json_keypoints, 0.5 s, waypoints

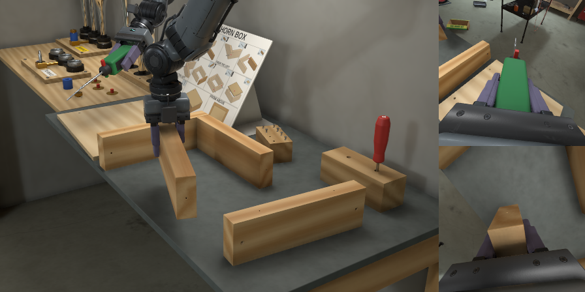R 127 -239 105, 0 0 -100, 100 -8 0, 42. L 80 177 197, -61 -58 -54, -68 73 -1, 46. Base. Camera -108 -1380 612, 27 88 -40, 95 -30 0
{"right": {"points": [126.9, -239.0, 224.8, 95.6, -236.0, 104.9, 157.5, -241.2, 104.7]}, "left": {"points": [152.5, 245.9, 262.0, 57.1, 200.6, 196.1, 102.2, 152.4, 197.1]}, "base": [0.0, 0.0, 0.000]}

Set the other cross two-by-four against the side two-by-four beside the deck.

{"right": {"points": [40.4, -149.8, 200.8, 14.6, -156.9, 80.9, 65.6, -145.2, 80.7]}, "left": {"points": [38.5, 286.0, 187.2, -14.8, 188.1, 134.4, 39.8, 173.9, 135.8]}}
